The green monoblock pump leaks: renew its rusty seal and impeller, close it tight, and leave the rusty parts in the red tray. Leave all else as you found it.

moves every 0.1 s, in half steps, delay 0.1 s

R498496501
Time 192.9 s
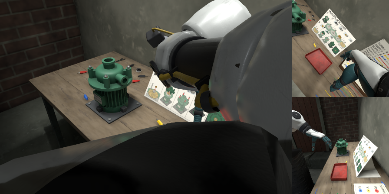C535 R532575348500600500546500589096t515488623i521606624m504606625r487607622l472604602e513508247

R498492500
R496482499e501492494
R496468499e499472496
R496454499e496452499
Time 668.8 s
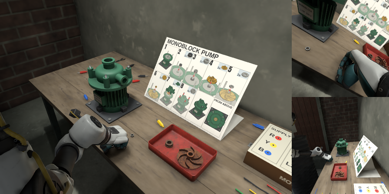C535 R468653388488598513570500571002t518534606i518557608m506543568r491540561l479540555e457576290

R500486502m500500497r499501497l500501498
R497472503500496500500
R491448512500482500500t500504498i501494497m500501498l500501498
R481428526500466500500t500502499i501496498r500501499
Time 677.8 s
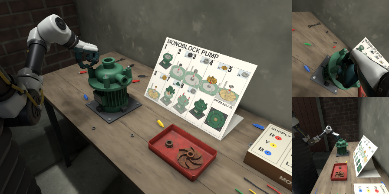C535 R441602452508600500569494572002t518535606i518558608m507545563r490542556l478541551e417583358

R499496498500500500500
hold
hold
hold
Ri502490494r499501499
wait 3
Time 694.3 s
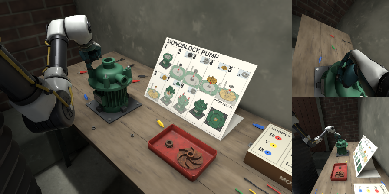C535 R441603452508600499497501600001t518534606i518558607m507543567r490541560l479540554e439584355

R499498496509608496500t501509496i502491496m500501498r500501498
R499498496507588498500m500501498
R499498496505556497500t500506497i501494497m500500499
R499500498500504498500t500501499i500499499m500500501
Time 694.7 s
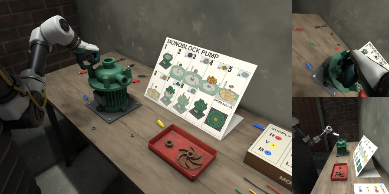C535 R441603452508600500562495579002t518535606i519558608m507545564r490541558l479541552e420584357

R500500498496454499500t500498500i499502500r500500501
R500500498492416500500t500496501i499504500
R498498500490396500500t500496501i499504500
R498496501492390500500t500498500
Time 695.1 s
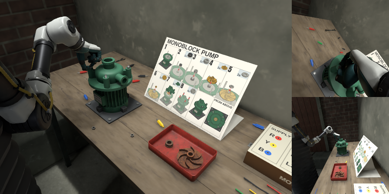C535 R442604451509600499529498596006t518532606i518561608m507544565r490541558l479541552e425585355

R495494503491388502500i500502500m500499501l500500501
R494494500489388501500m500499504r500500502l500500503
R494496500489388501500t499503500i500497500m499499509r500499508l500498507
R496496501491384504500t500505500i500500501
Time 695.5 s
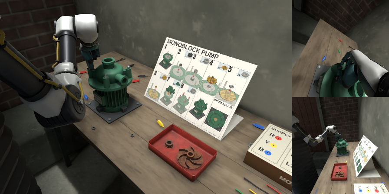C535 R441604452510599499450506586008t518531606i518564608m507543568r490541560l478541554e445582357

R496494499489384503500
R497492497491400502500t500499500i500498499
R496494499495424503500t500501499i501495498m500501499r500500499l501500499
R496496499497474503500t500505497i501492496m500500497r500500497l501500497
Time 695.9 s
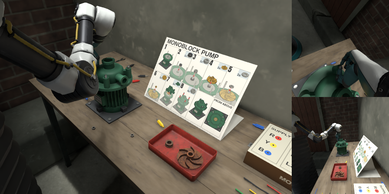C535 R441604452510600500404509528005t518533606i518564608m506543574r490540566l478539559e452572371

R499496498502528500500t501508496i502490495
R501496496506574500500m500500497r500500497l501500497
R501496496510602500500i501494498m500500497r500500497l501500498
R499496496511614499500t501508497i501493497m500500497r500500497l500500498
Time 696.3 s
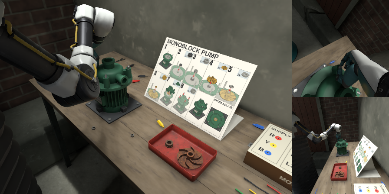C535 R441604452509600499416508553002t518535605i519560606m506543570r490540563l479539556e453573368

R499496498511614499500m500500497r500500497l500500498
R497498497511614499500i501491496m501500497r500500497l500500498
R499498498511610499500t500507497i502491496m501500497l500501498
R499498498511610499500m500500497r499501498
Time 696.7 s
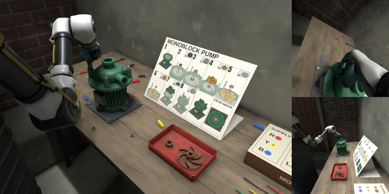C535 R441603452509600499482503598001t518536605i518560608m507543566r491540559l479539553e443583356

R499498498511612499500
R499498498509604498500i501491495m500501498r500501498l500501499
R499498498507584498500
R499498498505546497500t500504498i501495497r500501499
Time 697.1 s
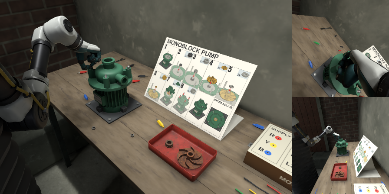C535 R441603451508600499555496584001t518535606i518559608m507544563r490541557l478541552e422585356

R499498498500492498500t500501500i501500500m500499501r500500501l500499501
R500498500496446499500t500498500i500502500
R500498500492412500500t500495502i500504500
R498498501490394500500i500504500
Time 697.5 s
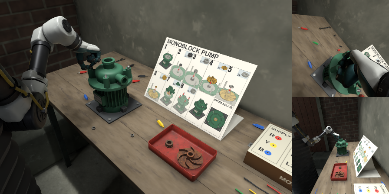C535 R441603452509600500543497590002t518534606i519560608m507543564r490541558l478540552e422585356

R498496501490388500500t500498500i500503500m500500501r500500501
R496496501491388502500t500499499m500500505r500499504l501499504
R494494500491388502500i499501500m500500506
R494494500491388502500t500505500i500495500m500501509r500500507l500499506
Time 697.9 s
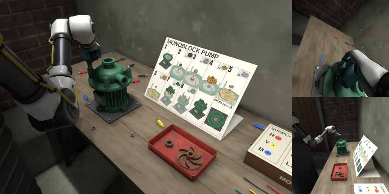C535 R442604452510600499464504593008t518531606i518564608m507543567r490540560l479539555e442583356

R494494500489386503500t499505501i499500500l500500504
R496496499489384503500
R496494499491402504500t500498499i501497498
R496494499495428503500t500501498i501494498m500500498r500500499l500500499
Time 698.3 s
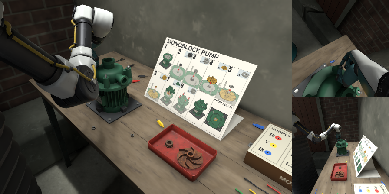C535 R441604452510600499408509538005t518534607i517565608m507544574r490541566l479539559e453574368

R496494499498460501500t501505496i502491496m500500497r500500497l501500497
Rt501506497i501492497m500500497
Rt500502499i500498499m500500497r500500497l501501497
Rt500504499i500496499m500500497r500500497
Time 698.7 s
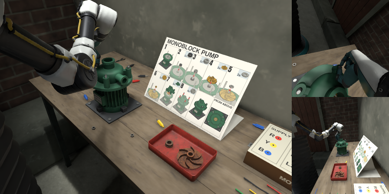C535 R441604452509600500401509514002t518534605i519559607m507544571r490541563l479539557e451569376

R497496497500502500500t500505498i501495498m500500497l500501498
R497498497500512500500t500506498i501494498m500500497r499501498
R497498497502522500500t501507497i502493497
R499498498504532501500t501509496i501492496
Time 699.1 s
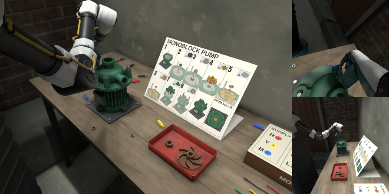C535 R441603452509600499402509519002t517534606i518559607m507544567r490541560l479540554e451569375

R499498498504540499500i501492496
R499498498504544499500t501510495
R499500498504544499500t501511495i502491495r500500499
R499500498504542499500
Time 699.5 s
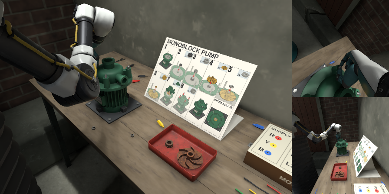C535 R441603452509600500412508547002t517534606i518558607m507544567r490541560l479540554e453573369

R499498498504542499500t501512494i502490494m500500499l500500499
R499500498504542501500
R499500498504544501500t502513494i502488493r500501499l500501499
R499500498504544499500
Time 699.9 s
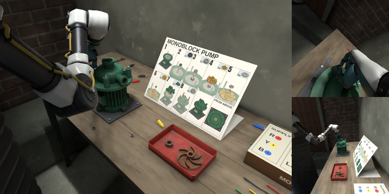C535 R441603452508600500430506571001t517535606i518559608m507544566r490541559l478540553e453577362

R499500498504542499500t502514493i503487492m500501499r500501498
R499500498504542499500
R499500498502542499500t502515492i503486491m500500499l500500499
R499500498502544499500
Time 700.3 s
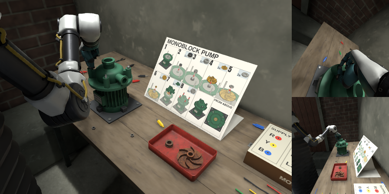C535 R441603452508600500455504589002t517535606i518559608m507545565r490542558l478541553e448581358

R499500498504544499500t502516491i503485490m500500499
R499500498504544499500
R499500498504544499500t502517491i503484489m500501498r500501499l500501499
R499500498502542499500
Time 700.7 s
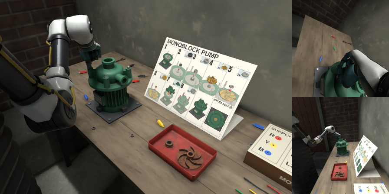C535 R441603452508600500486501599001t517535606i519559608m507545564r490542557l478541552e440584355

R499500498502542499500
R500500498502542499500
R500500498504544499500
R500500498504542499500
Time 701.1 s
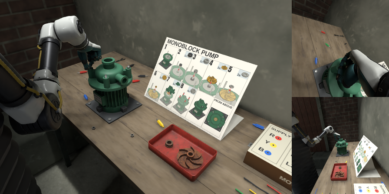C535 R441603452508600499517499599002t517535606i518559608m507545563r490543556l478542551e431585355

R500500498502542499500
R500498498502544499500
R501498496503544497500
R501500496505544497500
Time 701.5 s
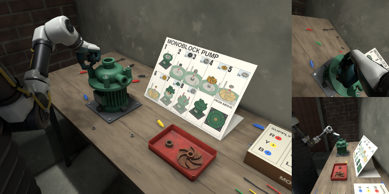C535 R441603452508600500546497589002t517535606i518559608m507545563r490543556l478542551e423585356

R501498496504540499500
R501498496502524499500
R501498496500510498500t504516491i504483487r500500499
hold
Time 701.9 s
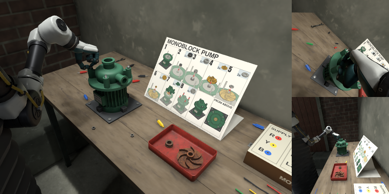C535 R441603452509600500565494576002t516536606i518559609m507545563r490543556l478542551e418584358

hold
R499496498500500500500
hold
hold
hold
R499496498
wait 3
Rt503511495i503487492
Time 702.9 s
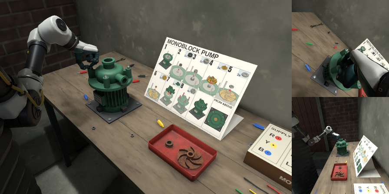C535 R441603452509600500565494576002t516535606i518559608m507545563r490543556l478542551e418584358

Rt501503499i501496498
Rt499499500i499502500
Rt499496501i497504500
Rt499495500i499505500
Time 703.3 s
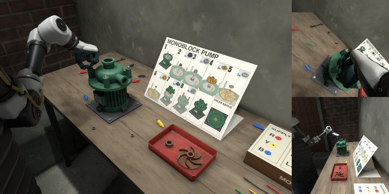C535 R441603452509600500565494576002t517535606i519559608m507545563r490543556l478542551e417584358

Rt500496500i499504500m500499503r500498502l501499502
Rt501498500m500498507r500499504l500499503
Rm500498507r500497505l501498505
R499496498500494500500m499500507r500499506l500499503
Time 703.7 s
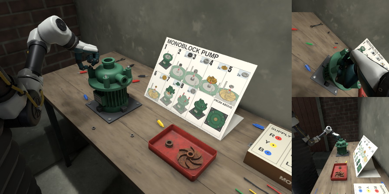C535 R441603452509600500565494576008t517531606i518564608m507544568r490542559l478541553e417584358

R499496498496474499500r500500504l501498503
R500496498494450500500m500500503r500501503l501499503
R502496499494430500500i500500499m500500502r500500502
R500496500494420500500r500500502l500500502
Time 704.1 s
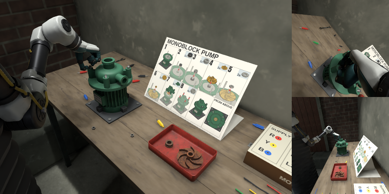C535 R441603452509600499544497590008t517530606i518565608m506543573r490541564l479539558e421585356

R498496500494414500500
R498494501493412502500r500500501l500500501
R498496500493414502500
R496496499493418502500
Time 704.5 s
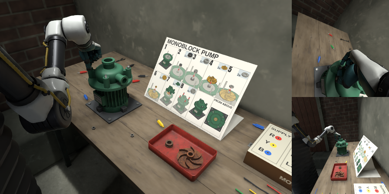C535 R441603452509600499483502599009t517530606i518565608m506544574r490541566l479539559e437584355

R496496499494426500500
R498494501496440501500
R498496500498466501500
hold
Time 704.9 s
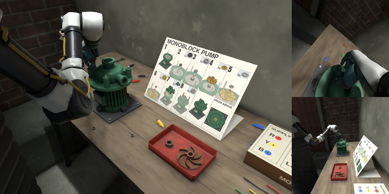C535 R441603452509600500439506579009t517530606i518565608m506544574r490541566l479539560e450580360

hold
hold
hold
hold
hold
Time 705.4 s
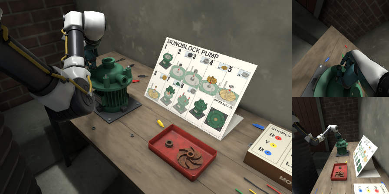C535 R441603452509600500437506578009t517530606i518565608m506544574r490541566l479539560e451579360

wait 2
R498498500500516500500
R498500500502534500500
R496500499504540499500
R496496499504538499500
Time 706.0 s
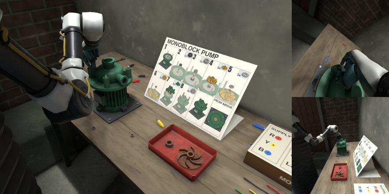C535 R441604452508600499447505585009t517530606i518565608m506544574r490541566l479539560e449580359

R499496498502524500500
hold
hold
R498498500500500498500
